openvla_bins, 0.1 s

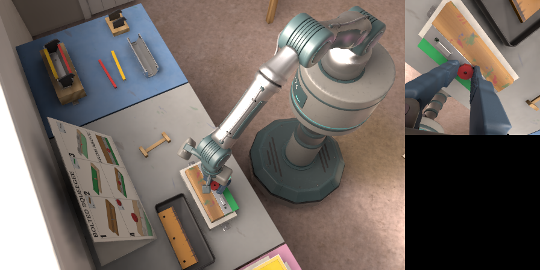R 29 162 1274, -1 47 88, -85 -47 24, 28. Base. Camera 2111, 1 -47 -88

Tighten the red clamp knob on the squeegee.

128 128 128 128 128 128 120 128 128 128
